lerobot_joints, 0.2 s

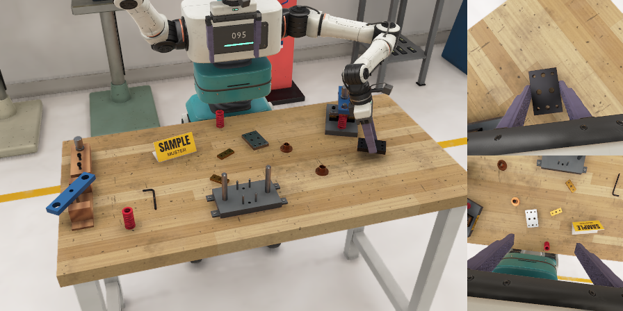R joints 139 23 -92 101 -42 97 -99, 301 -52 331, 0 0 -100, 0 -100 0, 128. L joints 84 61 -87 109 -112 95 -71, 473 369 44, 15 30 -94, 88 -47 0, 58. Torso joints 370. Base. Camera 1651 -368 976, -78 18 -59, 23 97 -1
{"right_j1.pos": 139.4, "right_j2.pos": 22.9, "right_j3.pos": -91.9, "right_j4.pos": 101.5, "right_j5.pos": -41.7, "right_j6.pos": 97.2, "right_j7.pos": -98.9, "right_grip.pos": 100, "left_j1.pos": 84.1, "left_j2.pos": 60.7, "left_j3.pos": -87.4, "left_j4.pos": 108.8, "left_j5.pos": -111.9, "left_j6.pos": 95.4, "left_j7.pos": -70.6, "left_grip.pos": 45, "t1.pos": 369.7, "forward.pos": 0.0, "left.pos": 0.0, "turn_left.pos": 0.0}

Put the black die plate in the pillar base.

{"right_j1.pos": 139.4, "right_j2.pos": 22.9, "right_j3.pos": -91.9, "right_j4.pos": 101.6, "right_j5.pos": -41.7, "right_j6.pos": 97.1, "right_j7.pos": -98.8, "right_grip.pos": 100, "left_j1.pos": 87.2, "left_j2.pos": 54.9, "left_j3.pos": -85.2, "left_j4.pos": 108.1, "left_j5.pos": -108.6, "left_j6.pos": 99.2, "left_j7.pos": -72.5, "left_grip.pos": 40, "t1.pos": 369.8, "forward.pos": -0.2, "left.pos": 0.0, "turn_left.pos": 0.0}
